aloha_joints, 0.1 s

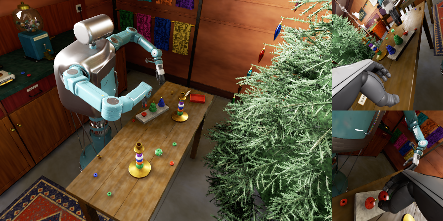R joints 91 32 -98 109 100 -48 -30, 381 -13 132, 0 0 -100, -18 98 0, 25, tips 15 26 125, 24 66 125, 6 66 126. L joints 64 87 -76 114 102 -41 -35, 402 347 103, 0 0 -100, -62 78 0, 50, tips 15 -14 125, 24 -79 125, 6 -79 125. Torso joints 320. Base. Camera 704 -1074 1010, -12 76 -64, 98 21 6
[1.109, 1.518, -1.321, 1.996, 1.772, -0.716, -0.612, 0.52, 0.015, -0.014, 0.125, 0.024, -0.079, 0.125, 0.006, -0.079, 0.125, 1.594, 0.558, -1.702, 1.911, 1.741, -0.844, -0.524, 0.26, 0.015, 0.026, 0.125, 0.024, 0.066, 0.125, 0.006, 0.066, 0.126, 0.320, 0.000, 0.000, 0.000]

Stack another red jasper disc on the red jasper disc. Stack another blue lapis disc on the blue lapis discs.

[1.109, 1.518, -1.321, 1.996, 1.772, -0.716, -0.612, 0.52, 0.015, -0.014, 0.125, 0.024, -0.079, 0.125, 0.006, -0.079, 0.125, 1.588, 0.557, -1.705, 1.911, 1.734, -0.839, -0.523, 0.11, 0.015, 0.032, 0.123, 0.024, 0.064, 0.125, 0.006, 0.062, 0.125, 0.320, 0.000, 0.000, 0.000]
